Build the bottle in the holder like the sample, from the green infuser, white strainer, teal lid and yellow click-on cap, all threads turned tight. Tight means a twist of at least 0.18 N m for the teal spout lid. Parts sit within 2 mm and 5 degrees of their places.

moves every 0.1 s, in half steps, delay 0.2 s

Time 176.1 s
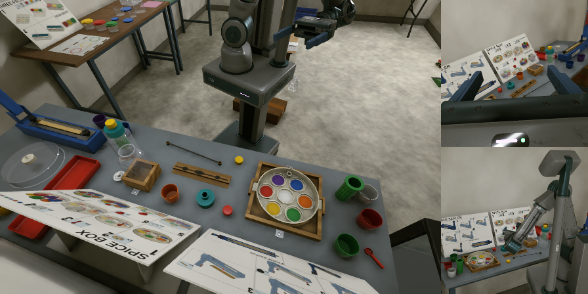C552 R548568401419506441442514580110e546497464

hold
R506508487500498500500
R514522469501496497500
R530542442507486495500
R544560416514472491500
R553574400519458487500
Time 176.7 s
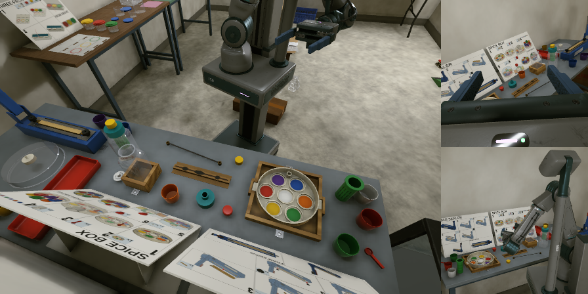C552 R549571397421507440441514579110e548498463

R559578394524448483492
R564580394529440485500
R565580398533436486490
R564580400535434490500
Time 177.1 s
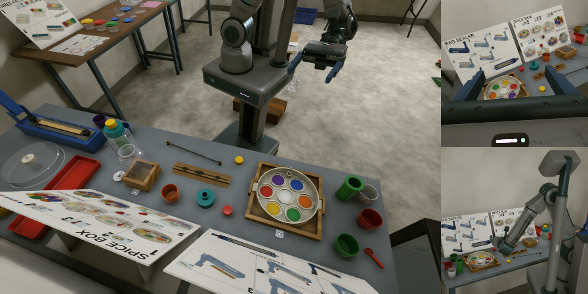C552 R560585377442523422421510561102e553501457

R565578404536432493492e490508461
R566576406535432498500e494514453
R566576406536432500496e495522438
R563576405535436502500
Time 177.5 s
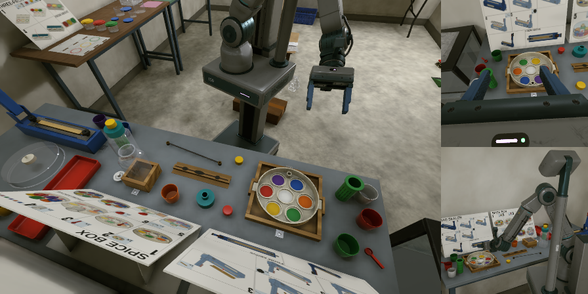C552 R571599359476542413404505529084e551503449

R562574405532442506500
R557568411525450506500
R552560415519460506500
R541546430511474502500
